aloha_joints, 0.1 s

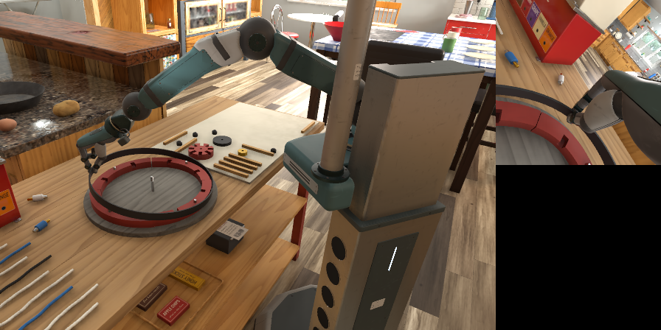R joints -69 56 71 7 0, 317 705 83, 5 14 -99, 36 92 15, 0, tips 15 40 124, 17 51 125, 6 45 63. Torso joints 635. Base. Camera -662 643 617, 80 -34 -49, -37 -93 5
[-1.200, 0.975, 1.246, 0.124, 0.000, 0.00, 0.015, 0.040, 0.124, 0.017, 0.051, 0.125, 0.006, 0.045, 0.063, 0.635, 0.000, 0.000, 0.000]

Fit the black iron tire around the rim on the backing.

[-1.200, 1.030, 1.163, 0.206, -0.006, 0.00, 0.023, 0.081, 0.098, 0.025, 0.015, 0.102, 0.006, 0.045, 0.062, 0.635, 0.000, 0.000, 0.000]
